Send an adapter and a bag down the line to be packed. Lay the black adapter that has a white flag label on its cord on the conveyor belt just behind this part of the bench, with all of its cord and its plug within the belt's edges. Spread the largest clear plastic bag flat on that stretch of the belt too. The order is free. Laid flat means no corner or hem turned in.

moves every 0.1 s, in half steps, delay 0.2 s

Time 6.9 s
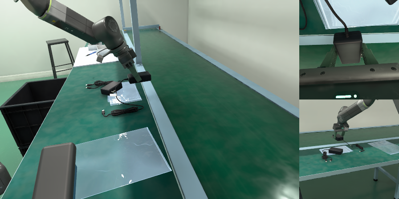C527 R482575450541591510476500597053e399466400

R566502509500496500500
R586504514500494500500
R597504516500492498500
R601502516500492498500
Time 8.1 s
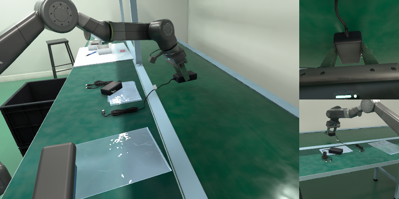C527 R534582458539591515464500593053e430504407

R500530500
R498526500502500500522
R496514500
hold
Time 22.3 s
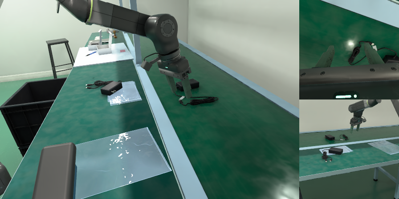C527 R520576404525597506444509582069e426477381

R411494428490444510507
R411494428490446510500
R413494428492446510506
R413494430494444510500
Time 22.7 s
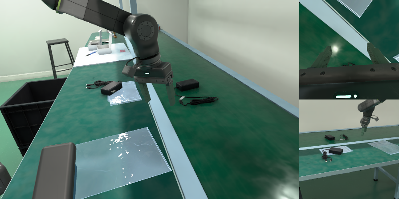C527 R498574386515599506412511546082e414462370

R411492430494444510506
R411492430496444508500
R415492430496444508504
R422494439498450508500
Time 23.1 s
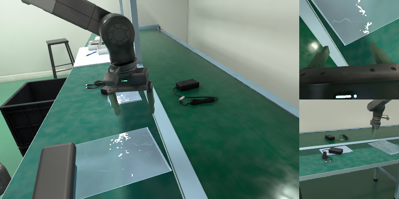C527 R479573371506600507400506505094e405454362

R436494451500460506500
R453496464500470506500
R469498477498480504500
R484498489
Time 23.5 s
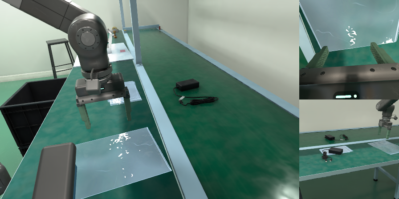C527 R465572360499600507404501473098e398450356

R494498498500498500503
hold
hold
hold
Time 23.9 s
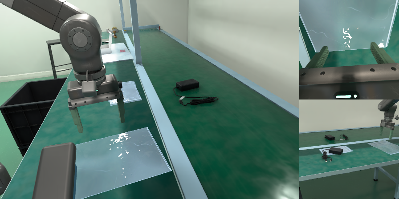C527 R463572358498600507405500469101e397449356

R498498500
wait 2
R498518500
R498538500
R498558500
R498568500
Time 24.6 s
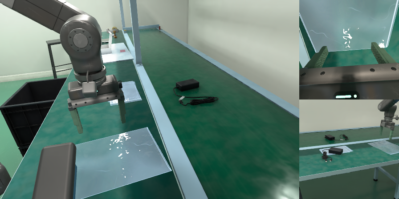C527 R463575358498600507405500469101e400451356

R498564500
R498552500
R498538500
R498526500
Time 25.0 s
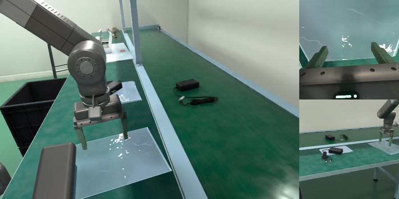C527 R463589358498600507405500469101e409456358

R498512500
hold
R498504500500500500497
hold
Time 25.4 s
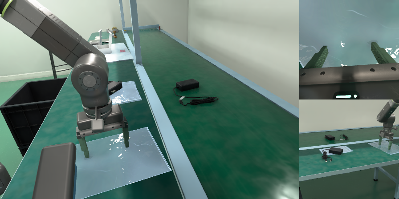C527 R463593358498600507405500469101e412458359

hold
R498504500500500500496
hold
R498504502500500500503
hold
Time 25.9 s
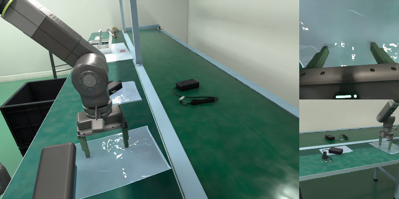C527 R463593358498600507405500469097e412458359

hold
hold
hold
R498504500
hold
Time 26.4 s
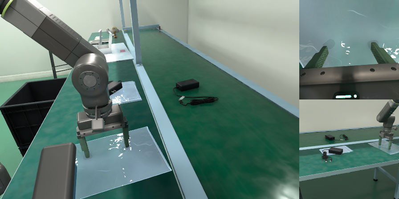C527 R463593358498600506405500469100e412458359

hold
R510504504502510498500
R522506507502522498500
R530506509500530498500
R536506511502534498500
R537506514502536498500
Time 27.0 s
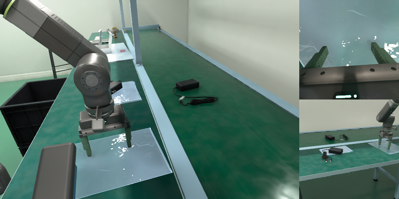C527 R465593359498600507403500477101e413459359

R538506512502538496500
R538506512504538496500
R540506512504538496500
R540506512502538496500
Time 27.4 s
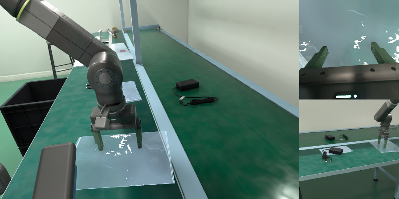C527 R474593361501600508400500507101e417462360

R540506512502538496497
R540504512504538496490
R538504510504538496490
R538504508502538496490
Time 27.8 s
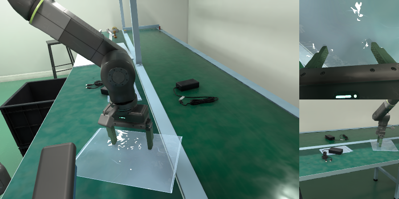C527 R482593363503600509406500534100e420465361

R538504506502536496510
R538504502502536496500
R538504500502538496500
R538504498500538496500
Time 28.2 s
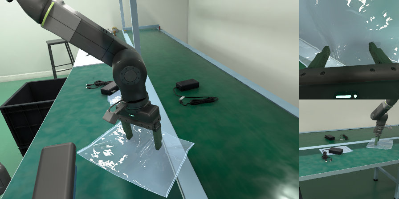C527 R489593365506599509417500556090e422467361

R538504496500538496500
R540504494500538494497
R540504490500538494490
R538504490500538494497
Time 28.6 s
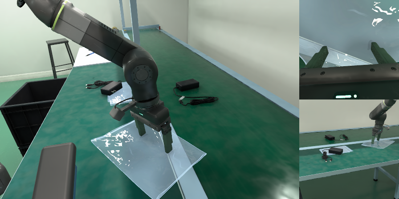C527 R498593364510599508436500577100e426470361

R538504490500538494500
R538504492500538494509
R540506492502536494500
R552508494502530494500
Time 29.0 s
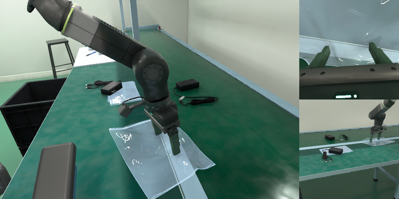C527 R508593362515599506463500593090e430474361

R564512497502524492500
R576512505502514490500
R584512509502506492500
R588504514502500492500
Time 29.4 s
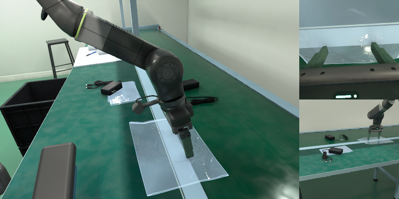C527 R520593361521598504483500598100e436481361

R588504514502500490500
R588504514502500490500
R588504512502500490500
R586504512502500492500
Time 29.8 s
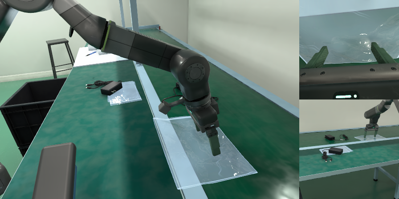C527 R537594363526596504483500599100e442490362

R580504511502500492500
R564504509502500492500
R544504506
R522504503
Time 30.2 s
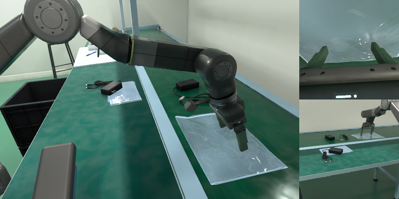C527 R558594366532595505483500599100e452509364

R506504500500500498500
hold
hold
R498486500
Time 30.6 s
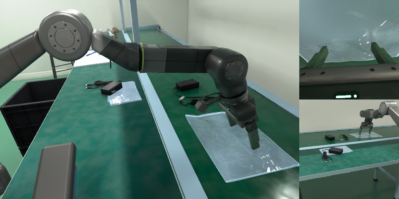C527 R562593367534594506483500599100e453513364

R496464500
R490436500
R478420499500500502500
R456420498500500504500
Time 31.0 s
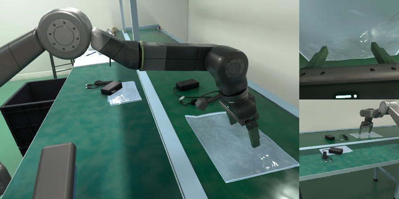C527 R562589367534594506483500599100e451508364

R434428499500500506504
R420434501498500508500
R412440500498500508507
R410442500498500510500
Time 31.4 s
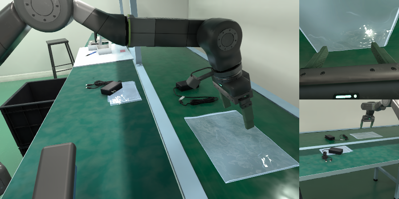C527 R551573367531595505483500599100e442490363

R410442500500500510500
R416448501500500508500
R424452501498500508500
R444464502498500508500
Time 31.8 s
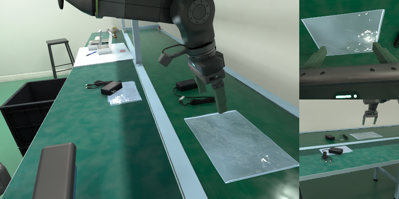C527 R532560367525597505483500599107e428472362

R462478500
R480490499
hold
R498498500
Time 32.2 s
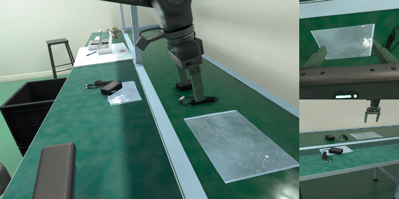C527 R521554367521598503484500599107e421466362

hold
hold
hold
hold
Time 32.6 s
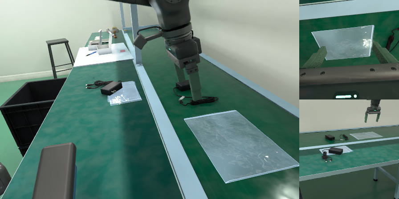C527 R521554367521598503483500599107e421466362

hold
hold
hold
hold
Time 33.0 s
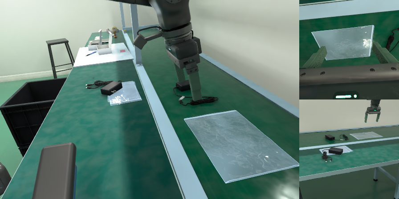C527 R521554367521598503483500599107e421466362

hold
hold
hold
hold
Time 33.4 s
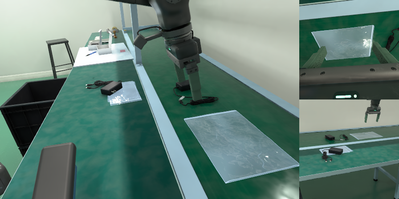C527 R521554367521598503483500599107e421466362

done
